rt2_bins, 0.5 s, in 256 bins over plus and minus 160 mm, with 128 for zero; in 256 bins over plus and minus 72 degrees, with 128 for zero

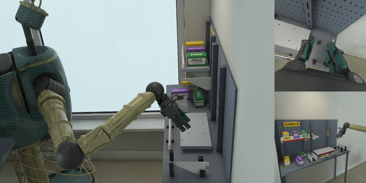R 621 -683 1007, 50 -28 -82, -49 -87 -1, 44. Base. Camera -29 -1779 1898, 32 82 -48, 91 -40 -9

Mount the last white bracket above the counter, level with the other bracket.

0 95 87 65 128 128 128 155 128 128 128
